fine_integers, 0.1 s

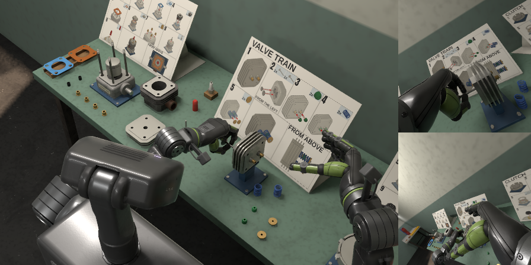R 424 -142 401, 3 97 -22, 100 -3 0, 96, tips 15 -12 123, 21 106 124, 4 106 125, -13 107 122, -28 104 102. L 552 151 110, 48 -23 -85, -86 6 -50, 0, tips 18 -37 106, 19 -53 108, 7 -45 65, -10 -43 57, -22 -41 52. Base. Camera -231 -403 1127, 53 46 -71, 65 -76 0
42386,-14229,40081,-14009,-13525,-11104,9600,1492,-1205,12306,2112,10566,12424,394,10633,12532,-1256,10669,12163,-2816,10436,10223,55186,15124,11016,-18714,21218,-7409,0,1767,-3748,10615,1891,-5277,10821,685,-4473,6491,-1002,-4254,5725,-2157,-4107,5209,0,0,0

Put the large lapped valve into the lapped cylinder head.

42386,-14247,40079,-14011,-13521,-11099,9600,1492,-1200,12307,2112,10562,12425,393,10631,12533,-1256,10666,12164,-2816,10434,10224,55081,14176,11116,-18704,21208,-7399,23,1856,-4072,10466,1941,-4903,10601,684,-4473,6481,-1012,-4278,5709,-2097,-4027,5285,-6,0,2
